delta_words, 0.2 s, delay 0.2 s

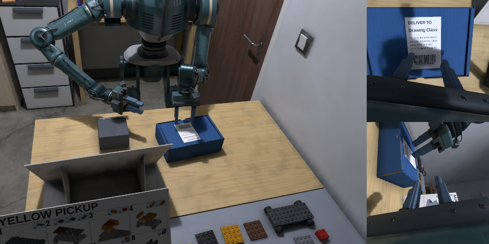R -87 778 952, 92 1 -39, 1 -100 0, 30. L 101 812 936, 5 95 -31, -99 1 -13, 55. Base. Camera 926, 8 66 75, 99 -12 0

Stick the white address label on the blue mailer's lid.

R right 0 open 29 L right 65 up 37 away 42 tipnear 9 ccw 3 tipright 2 open 5 B500500500
